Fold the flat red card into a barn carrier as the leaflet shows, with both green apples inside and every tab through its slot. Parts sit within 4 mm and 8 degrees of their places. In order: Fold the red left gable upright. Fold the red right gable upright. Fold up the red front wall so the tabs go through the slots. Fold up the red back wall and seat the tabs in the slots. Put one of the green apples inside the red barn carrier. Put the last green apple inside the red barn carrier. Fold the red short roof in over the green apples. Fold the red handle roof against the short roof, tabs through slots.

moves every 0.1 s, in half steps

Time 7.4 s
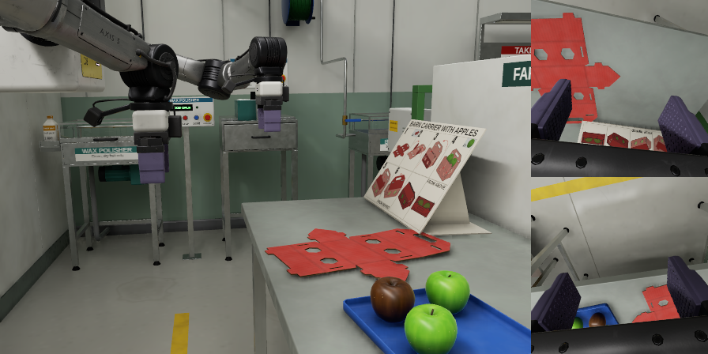C510 R453533444500600500485500599094e415459377 L501521533500600500485500599094e463488604

hold
B500496501
B500485502
B500470504
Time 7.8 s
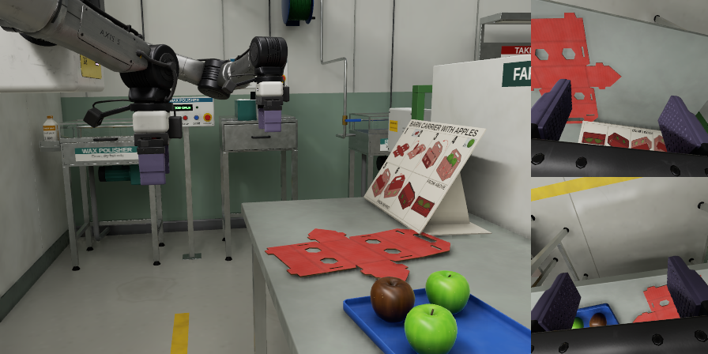C510 R453534441500600500485500599094e415459375 L502521530500600500484500599094e463488602

B500457507
B499447508
B499441509
B499439509
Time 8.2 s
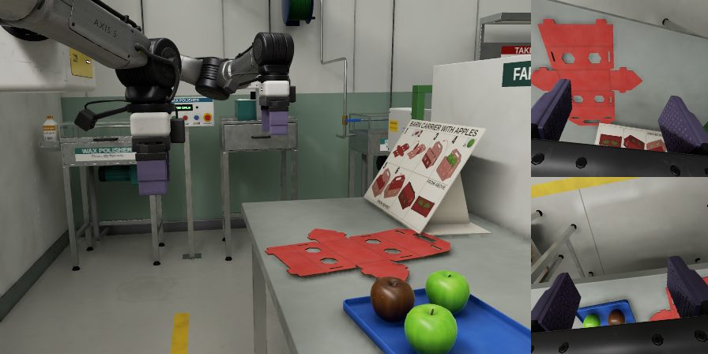C510 R459534420500600500482500598094e422459355 L505521510500600500482500598094e464488582

B499442509
B498448508
B498458507
B499471505
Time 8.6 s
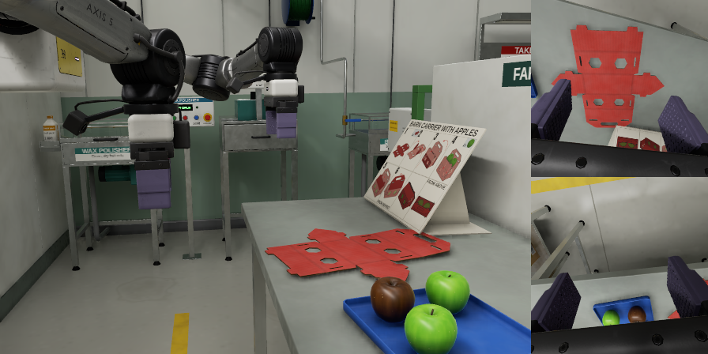C510 R464533400500600500480500598094e429459333 L508521491500600500480500598094e466488562

B499486502
hold
hold
hold
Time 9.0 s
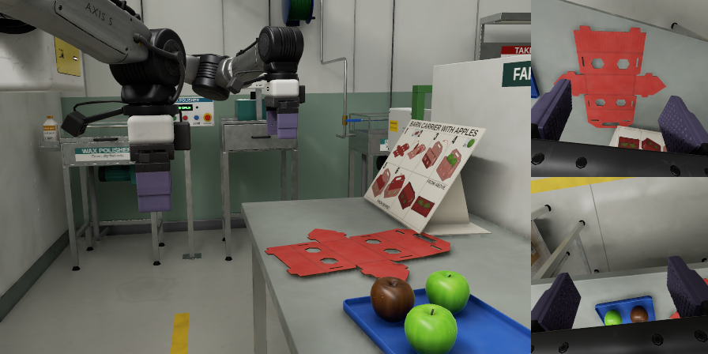C510 R464534399500600500480500598094e430459330 L508521491500600500480500598094e466488559

hold
hold
hold
hold
hold
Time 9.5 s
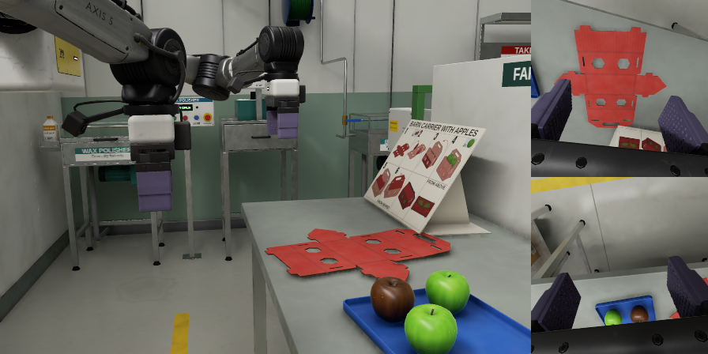C510 R464533399500600500480500598094e430459330 L508521490500600500480500598094e466488559

hold
R500504500 L500504500
R500514500e500514500 L500514500e500514500
R500526500e500526500 L500526500e500528500
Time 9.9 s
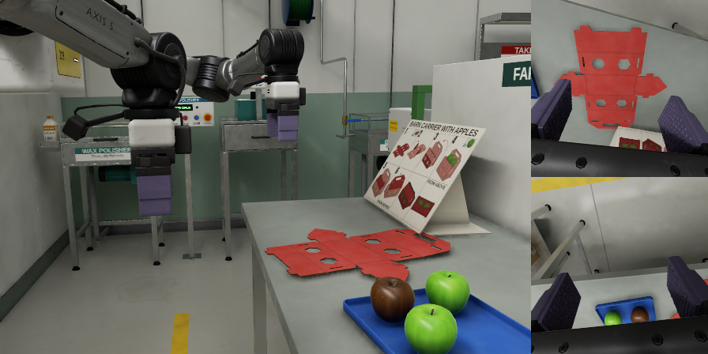C510 R464536399500600500480500598094e430461330 L508523490500600500480500598094e466489559

R500538500e500536500 L500538500e500538500
R500546500e500546500 L500546500e500542500
R500556500e497558500 L500556500e497550500
R498546501e500550500 L498548501e498546501
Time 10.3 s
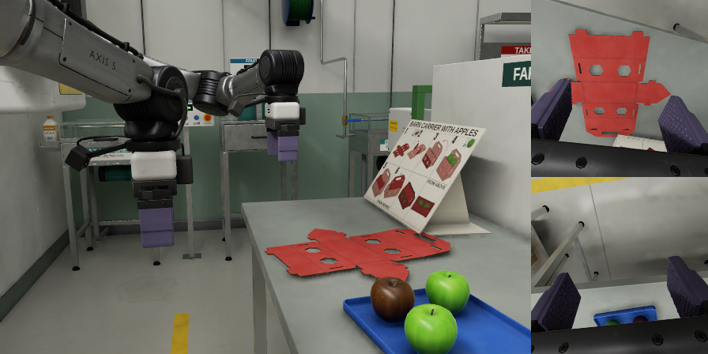C510 R464546399500600500480500598094e429471330 L508534490500600500480500598094e465499559

R498542501e500544500 L500542500e500542500
R502542499e500542500 L503540500e500542500
R500542500e500540500 L500540500e500542500
R498540501e500540500 L499540498e500542500
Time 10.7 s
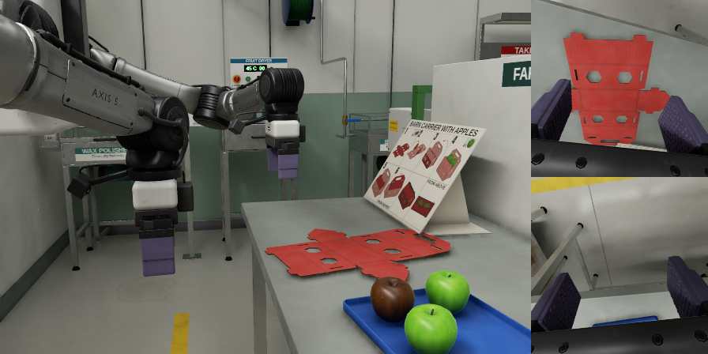C510 R464555399500600500480500598094e429480330 L508542490500600500480500598094e465508559

R500540500e500540500 L500542500e500542500
R500542500e500542500 L500542500e500540500
R500542500e500542500 L500542500e500540500
R501540502e500540500 L500540500e500540500
